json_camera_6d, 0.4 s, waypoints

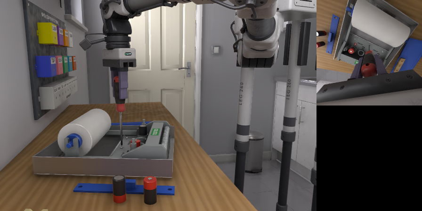R -105 -33 717, 1 98 19, -57 -15 81, 31. Base. Camera 278, -1 -98 -19
{"arm": {"position": [-0.105, -0.033, 0.717], "rotation": [-0.824, 0.121, -0.553, -0.566, -0.153, 0.810], "gripper": 0.031}, "base": [0.000, 0.000, 0.000]}

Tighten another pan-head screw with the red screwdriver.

{"arm": {"position": [-0.107, -0.033, 0.718], "rotation": [-0.420, 0.180, -0.890, -0.908, -0.069, 0.414], "gripper": 0.021}, "base": [0.000, 0.000, 0.000]}
